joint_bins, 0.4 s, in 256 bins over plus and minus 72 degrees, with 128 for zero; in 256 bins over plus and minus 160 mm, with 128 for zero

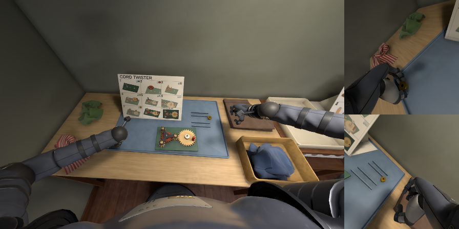R joints 93 85 -121 114 45 -36 54, 469 -409 144, 0 0 -100, 100 0 0, 18, tips 17 24 106, 17 70 108, 6 43 74, -10 40 66, -21 39 60. L joints 41 47 -76 106 23 -102 130, 443 292 32, 0 0 -100, -35 -94 0, 20, tips 15 -29 124, 24 -63 125, 6 -65 125, -10 -40 64, -21 -39 58. Torso joints 787. Camera 124 -9 691, 60 -7 -79, -12 -99 0

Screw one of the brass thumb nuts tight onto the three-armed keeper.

128 128 128 128 128 128 128 49 128 128 128 128 128 128 128 128 128 128 128 128 128 128 128 133 131 130 137 133 121 127 14 128 128 128 128 128 128 128 129 128 128 128 125 128 128 126 129
